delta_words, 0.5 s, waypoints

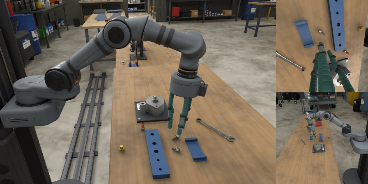R 133 471 626, -11 99 -8, -81 -14 -57, 42. Base. Camera 525, -1 46 89, 100 3 0

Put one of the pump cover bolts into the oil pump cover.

R right 6 down 9 away 3 cw 1 close 16 B500500500
